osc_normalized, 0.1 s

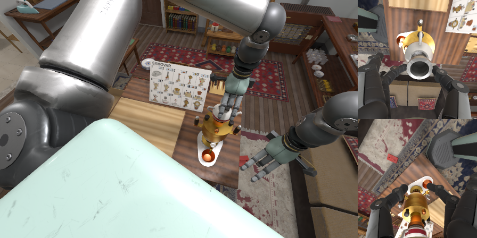R 424 -140 341, -1 0 -100, -94 35 1, 40, tips 0 -30 145, 23 103 129, 0 28 147, -23 102 129. L 532 84 409, 0 0 -100, 94 34 0, 51, tips 0 40 145, 23 -77 145, 0 -29 146, -23 -77 145. Base. Head 35 58. Camera 109 35 874, 43 31 -85, 57 -82 0

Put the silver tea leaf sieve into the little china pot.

[0.000, 0.000, 0.000, 0.000, 0.000, 0.000, 0.35, 0.000, 0.000, 0.000, 0.000, 0.000, 0.000, 0.000, 0.000, 0.000, 0.000, 0.000, 0.000, 0.000, 0.001, -0.037, 0.000, 0.000, 0.000, 0.43, 0.000, 0.000, 0.000, 0.000, 0.000, 0.000, 0.000, 0.000, 0.000, 0.000, 0.000, 0.000, 0.000, 0.000, 0.000, 0.000, 0.000]
